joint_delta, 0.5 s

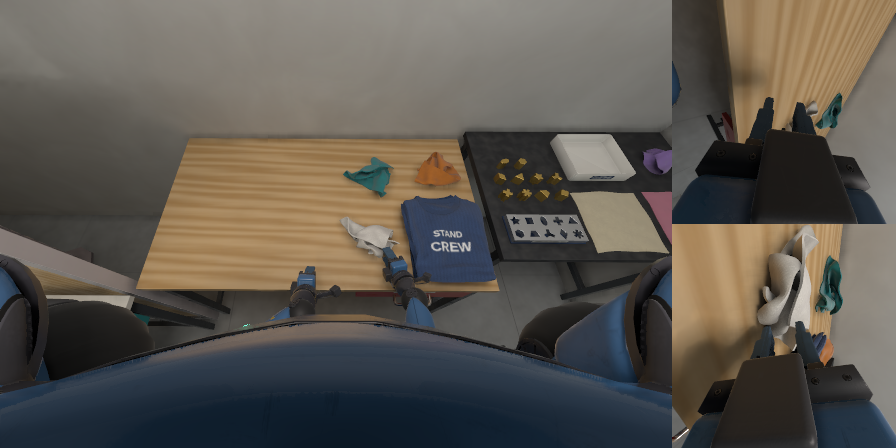R joints 4 -23 87 65 -15 -164, 420 -184 858, 82 19 -53, 52 13 85, 33. L joints -50 -28 108 -38 -56 154, 334 85 903, 67 -1 -74, 74 -2 67, 30. Torso joints 837. Base. Head 0 63. Camera 93 0 1743, 46 0 -89, 0 -100 0

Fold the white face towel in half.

R459535471378538650496 B500500500
